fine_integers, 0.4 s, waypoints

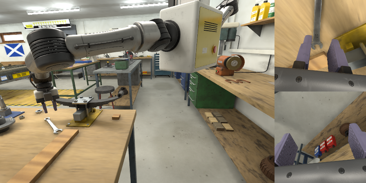R 275 -415 336, 0 0 -100, 0 -100 0, 94. L 434 591 102, 0 0 -100, -8 -100 0, 31. Base. Camera -347 710 383, 70 -65 -30, -69 -72 -4
27467,-41525,33617,31412,-5,1,9400,43365,59089,10184,-31384,1280,14,3108,0,0,0

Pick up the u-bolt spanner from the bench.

27472,-41530,33625,31416,-12,3,9400,43568,59845,1410,-31363,-626,-59,3108,0,-2,0
